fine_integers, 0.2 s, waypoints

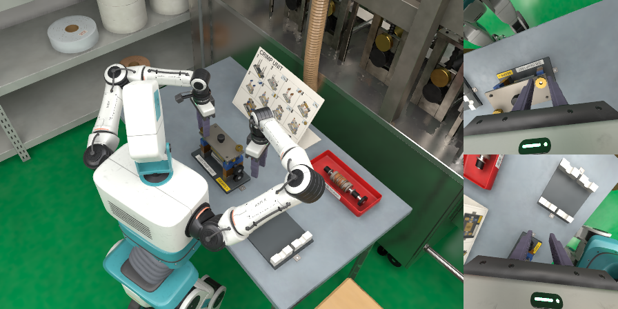R 382 -177 217, 0 0 -100, -100 -9 0, 46. L 448 120 179, 0 0 -100, 47 88 0, 37. Base. Camera -440 -624 1422, 53 36 -77, 57 -82 0
38179,-17660,21723,-23215,21145,-57,4589,44841,12009,17896,7643,30471,50,3666,0,0,0

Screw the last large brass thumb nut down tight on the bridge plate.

38190,-17653,21716,-23217,21145,-56,4589,44843,12009,17896,44,31423,49,3666,-22,1,4
